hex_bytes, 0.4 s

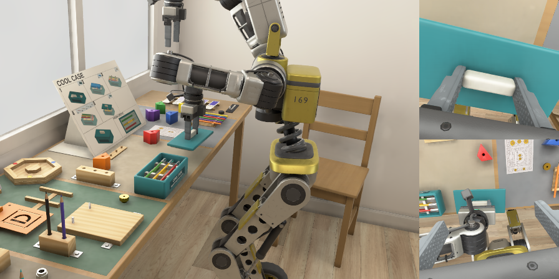R -119 256 1612, 0 100 0, 17 0 99, 110. L -34 577 1537, -1 100 0, 36 0 93, 59. Base. Camera 654, 2 36 93, 100 -6 0

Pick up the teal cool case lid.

8008008008008008000007D44726A77E585A78A8DE800800800
